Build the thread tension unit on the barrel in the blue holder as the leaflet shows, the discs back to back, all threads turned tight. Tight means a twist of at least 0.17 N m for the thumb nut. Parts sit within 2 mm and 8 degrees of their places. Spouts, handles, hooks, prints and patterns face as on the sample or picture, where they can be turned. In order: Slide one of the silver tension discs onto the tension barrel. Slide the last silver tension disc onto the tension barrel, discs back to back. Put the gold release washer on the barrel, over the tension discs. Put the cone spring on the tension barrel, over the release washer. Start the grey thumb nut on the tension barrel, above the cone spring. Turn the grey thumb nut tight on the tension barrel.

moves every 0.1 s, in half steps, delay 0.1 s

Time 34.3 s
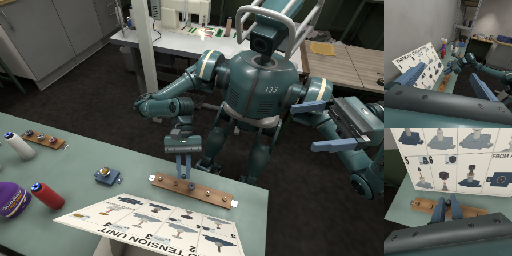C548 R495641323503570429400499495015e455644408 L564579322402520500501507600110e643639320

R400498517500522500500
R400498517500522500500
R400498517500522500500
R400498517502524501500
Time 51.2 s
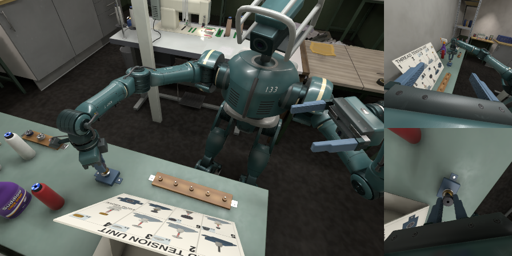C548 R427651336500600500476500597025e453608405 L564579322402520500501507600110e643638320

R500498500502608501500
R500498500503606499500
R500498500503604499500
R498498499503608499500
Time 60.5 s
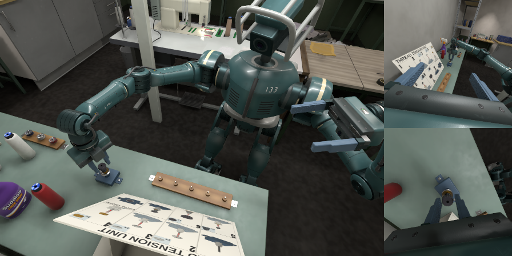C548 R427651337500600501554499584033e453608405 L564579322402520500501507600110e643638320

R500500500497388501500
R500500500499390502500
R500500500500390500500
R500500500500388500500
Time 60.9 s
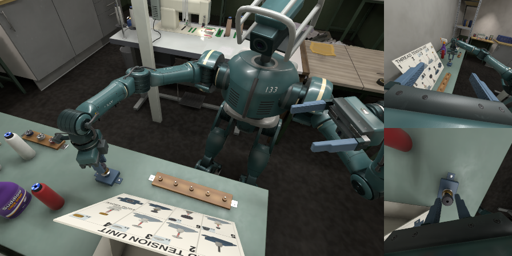C548 R427651337499600500474499597033e453609406 L564579322402520500501507600110e643638320

R500500500498388499500
R500500500498388499500
R500500500500390500500
R500500500500390500500
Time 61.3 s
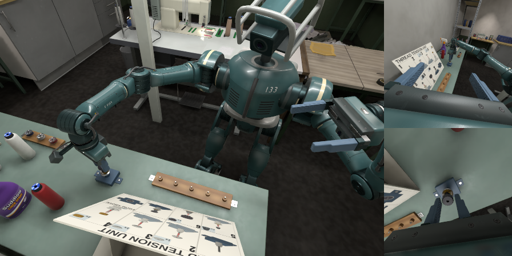C548 R427651337500600500410500544033e453609405 L564579322402520500501507600110e643638320

R500500500498390499500
R500500500498388499500
R500500500500390500500
R500500500500390500500
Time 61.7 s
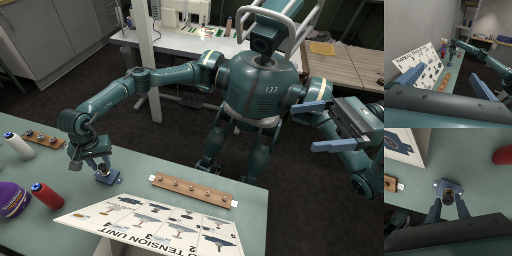C548 R427651337500600501407500463033e453609405 L564579322402520500501507600110e643638320

R500502500498390499500
R500502500498388499500
R500500500500390500500
R500500500500388500500
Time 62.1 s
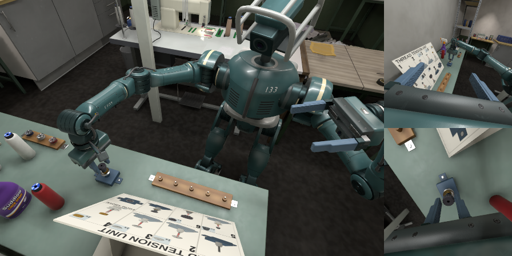C548 R427651337500600500465500406033e453609405 L564579322402520500501507600110e643638320

R500500500498388499500
R500500500498388499500
R500500500500390500500
R500500500500390500500
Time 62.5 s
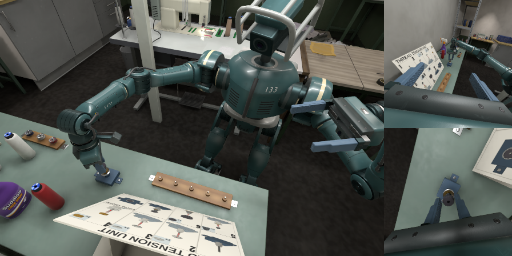C548 R427651337500600500546500411033e453609405 L564579322402520500501507600110e643638320

R500500500500398500500e501494503
R500500500500436500500
R500500500500476500500
hold
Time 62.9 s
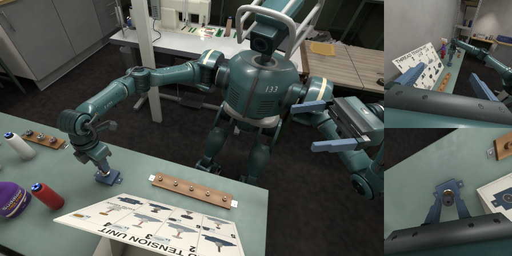C548 R427651337500600501588501453033e453609405 L564579322402520500501507600110e643638320

R500500500500500500489
hold
hold
hold
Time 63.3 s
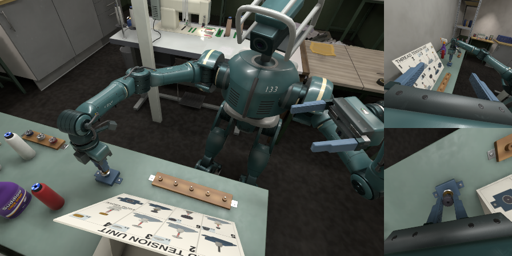C548 R427651337500600501589501453025e453609405 L564579322402520500501507600110e643638320

R500500500500508500500
R500500500500548500500
R500500500500588500500
R500500500500606500500
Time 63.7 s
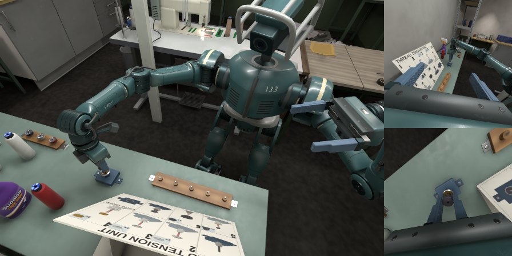C548 R427651337500600501575501433025e453609405 L564579322402520500501507600110e643638320

R500500500502612501500
R499500502502612501500
R499500502502610501500
R499500502502610501500
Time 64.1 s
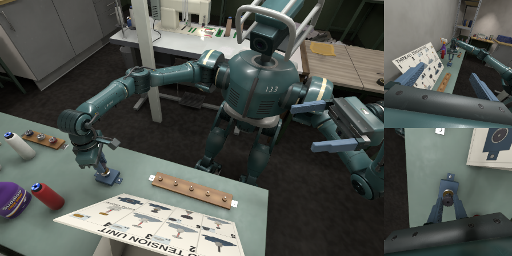C548 R427651336500600500501500400025e452609406 L564579322402520500501507600110e643638320

R499500502503610499500
R499500502503612499500
R498500503503612499500
R498500503503612499500
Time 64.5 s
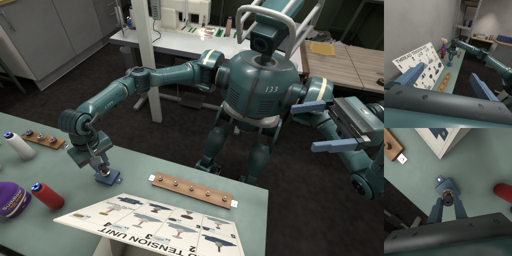C548 R427651336499600499434499425025e452609406 L564579322402520500501507600110e643638320

R499500504503610499500
R499500504503612499500
R499500504504612498500
R501500503502612497500
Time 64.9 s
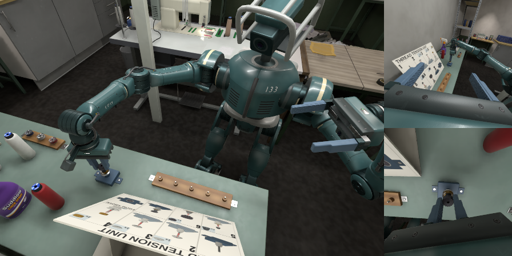C548 R427651336499600499400499509025e452609406 L564579322402520500501507600110e643638320

R501500503501612498500e501492498
R502500504501610498500
R502498504501612498500
R502498504501612498500
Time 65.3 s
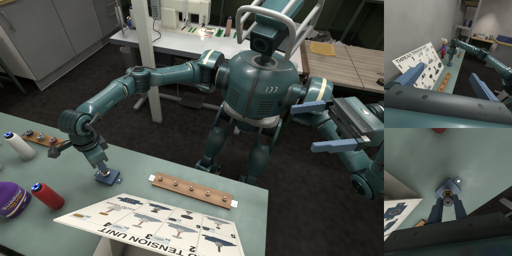C548 R427651336499600500440499580025e453608406 L564579322402520500501507600110e643638320

R502498504501610498500
R503498502501610498500
R503498502501610498500
R503498502501610498500
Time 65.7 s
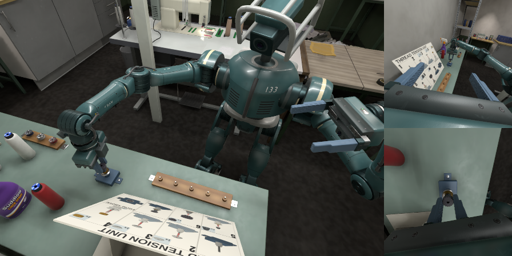C548 R427651336499600500520500598025e453608406 L564579322402520500501507600110e643638320

R502498501501610498500
R502498501501612498500
R502498501501610498500
R502498501501612498500
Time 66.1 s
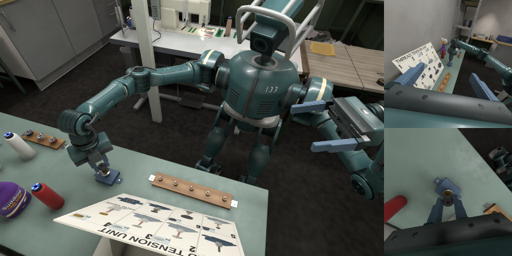C548 R427651337499600500586501551025e453608406 L564579322402520500501507600110e643638320

R502498501500602500510
R500498500500564500507
R500498500501524498500
hold
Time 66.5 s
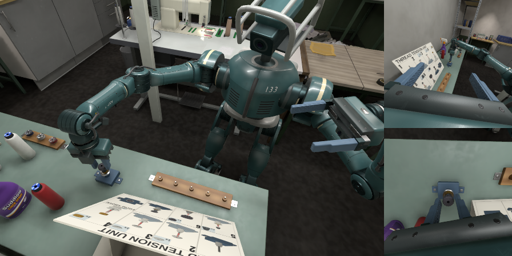C548 R427651337499600500600501493032e452608406 L564579322402520500501507600110e643638320

hold
hold
hold
R501500498500454500500
R500500500498406499500
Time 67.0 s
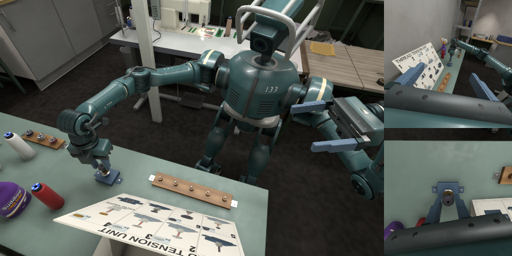C548 R427651337500600501600500497032e453608405 L564579322402520500501507600110e643638320

R500500500498390499500
R500502500500390500500
R500502500499388502500
R500500500498388499500
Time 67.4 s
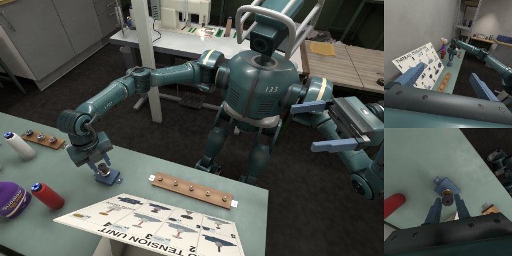C548 R427651336500600501570500571032e453609405 L564579322402520500501507600110e643638320

R500500500498390499500
R500500500500390500500
R500500500499390502500
R500500500498388499500
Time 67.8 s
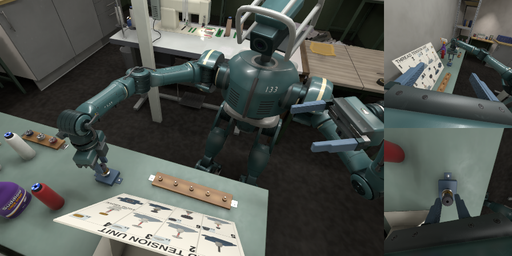C548 R427651337500600501494499600032e453609405 L564579322402520500501507600110e643638320

R500500500498388499500
R500500500500388500500
R500500500500388500500
R500500500500390500500
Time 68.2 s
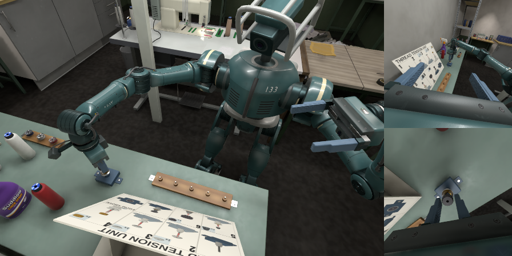C548 R427651337500600501422499562032e453609405 L564579322402520500501507600110e643638320

R500502500498388499500
R500502500498390499500
R500500500498390499500
R500500500500390500500
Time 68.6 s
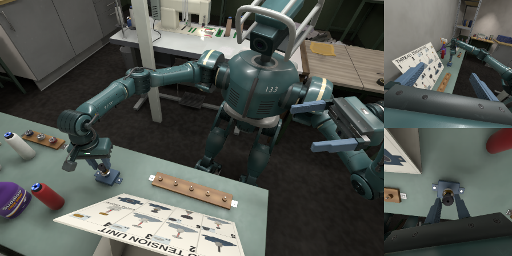C548 R427651337500600500401500483032e453609405 L564579322402520500501507600110e643638320

R500500500500390500500
R500500500500388500500
R500500500498388499500
R500500500498388499500
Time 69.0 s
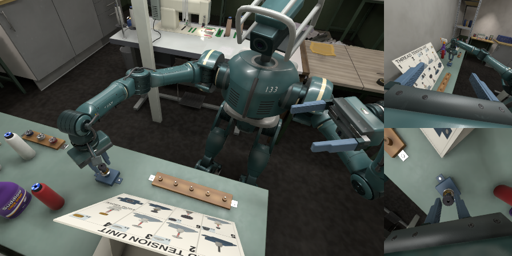C548 R427651337499600501437500422032e453609405 L564579322402520500501507600110e643638320

R500500500498390499500
R500500500500390500500e502490501
R500500500500390500500
R500500500498390499500
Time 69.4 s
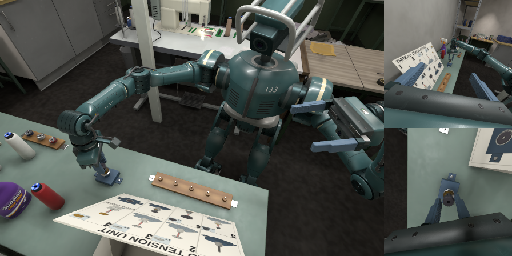C548 R427651337500600501516501401032e453609405 L564579322402520500501507600110e643638320

R500500500498390499500
R500500500500396500500
R500500500500436500500
R500500500500478500500
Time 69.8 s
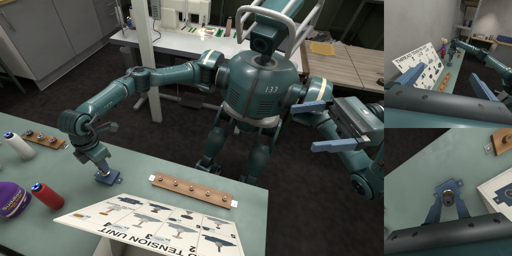C548 R427651337500600501586501449032e453609405 L564579322402520500501507600110e643638320

hold
R500500500500500500490
hold
hold
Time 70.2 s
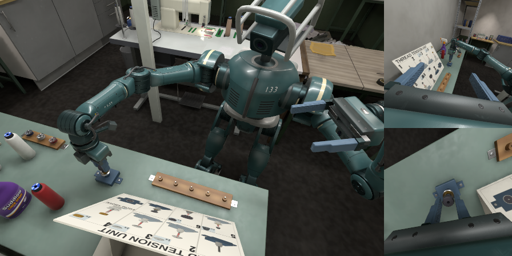C548 R427651337500600501588500453027e453609405 L564579322402520500501507600110e643638320

hold
R500500500500508500500
R500500500500546500500
R500500500502588501500
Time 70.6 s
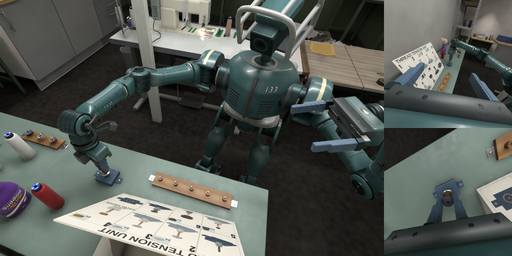C548 R427651337500600501585500447025e453609405 L564579322402520500501507600110e643638320

R500500500502608501500
R500500500502610501500
R499500502502610501500
R499500502502610501500
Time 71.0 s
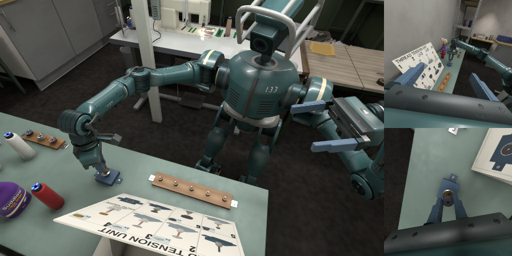C548 R427651336500600500522500402025e452609406 L564579322402520500501507600110e643638320

R499500502503612499500
R499500502503612499500
R499500502503610499500
R499500502503610499500
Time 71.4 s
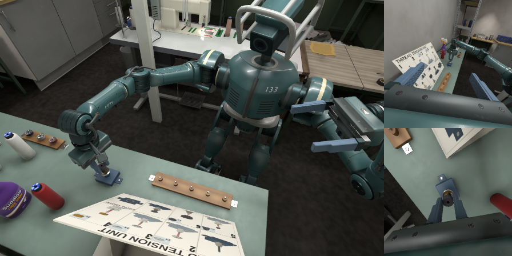C548 R427651336500600499451499413025e452609406 L564579322402520500501507600110e643638320

R498500503503612499500
R499500504503612499500
R501500503504612498500
R501500503504612498500
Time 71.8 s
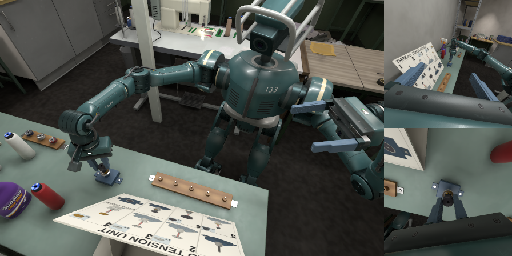C548 R427651336499600499401499489025e452609406 L564579322402520500501507600110e643638320

R501500503501610498500
R501498503501610498500
R501498503501612498500
R502498504501612498500
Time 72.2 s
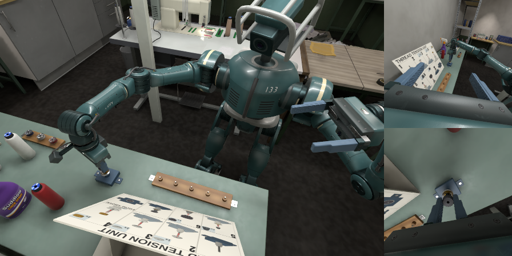C548 R427651336499600500425499566025e453609405 L564579322402520500501507600110e643638320

R502498504501610498500
R503498502501610498500
R503498502501612498500
R503498502501610498500e501492498
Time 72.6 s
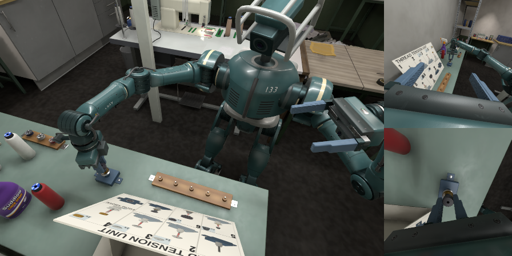C548 R427651336499600500499500600025e452609405 L564579322402520500501507600110e643638320

R502498501501610498500
R502498501501612498500
R502498501501612498500
R502498501501610498500
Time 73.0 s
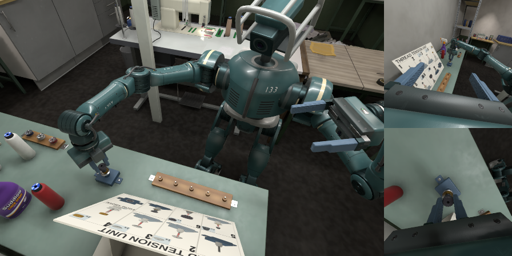C548 R427651336499600500574501567025e453608406 L564579322402520500501507600110e643638320

R502498501501610498500
R502498501501604498500
R500498500501566498500
hold
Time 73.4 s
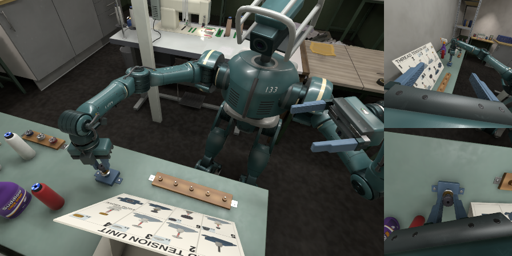C548 R427651337499600500600501497025e452609406 L564579322402520500501507600110e643638320

R500498500
R500498500500500500500
hold
hold
hold
hold
R500498500500500500510
R500498500500500500507
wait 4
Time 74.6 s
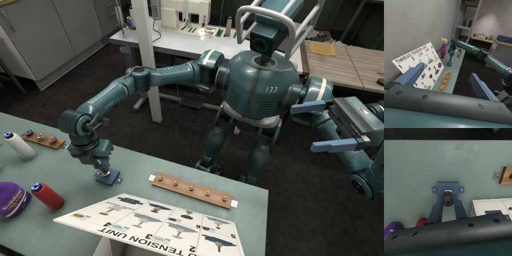C548 R427651337499600501600501493025e453609406 L564579322402520500501507600110e643638320

hold
hold
R500500500500474500500
R500500500500430500500
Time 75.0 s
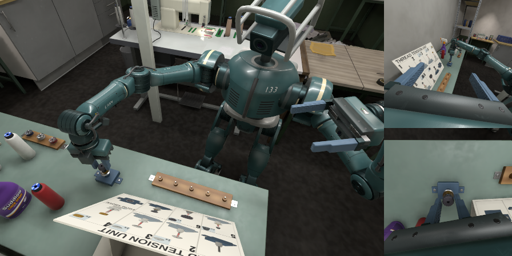C548 R427651337499600500600501495032e453608406 L564579322402520500501507600110e643638320

R500502500500400500500
R500502500500392500500
R500500500498390499500
R500500500499390497500
